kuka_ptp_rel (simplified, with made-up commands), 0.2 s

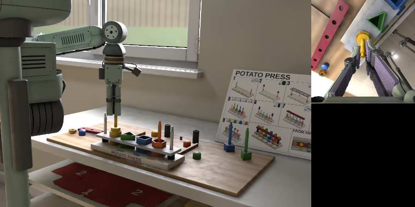R joints -79 106 60 130 58 101 -12, 531 47 946, 0 0 -100, -72 -69 0, 9. Torso joints 571. Base. Camera -202 -748 1184, 75 63 -19, 65 -76 3

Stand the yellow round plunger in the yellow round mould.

PTP_REL {A1 -0.17, A2 -1.05, A3 1.87, A4 1.52, A5 1.84, A6 -1.22, A7 -0.30}
GRIP(5.2)
